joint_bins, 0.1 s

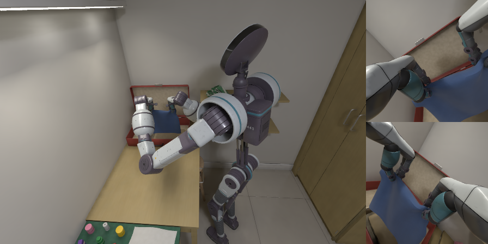R joints 37 1 -41 122 -30 -114 43, 593 21 351, 29 -12 -95, 88 -35 31, 3, tips 22 40 154, 30 63 155, 5 64 155. L joints 43 33 -22 107 57 -70 -7, 719 139 350, 23 -20 -95, -71 64 -31, 3, tips 20 -40 153, 32 -63 155, 6 -64 155. Torso joints 569. Base. Camera -392 777 1056, 62 -55 -56, -69 -72 -6

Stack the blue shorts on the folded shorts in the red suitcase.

128 128 127 128 127 127 128 0 128 128 128 128 128 128 128 128 128 127 129 129 129 128 128 128 0 128 128 128 128 128 128 128 128 128 128 128 128 128
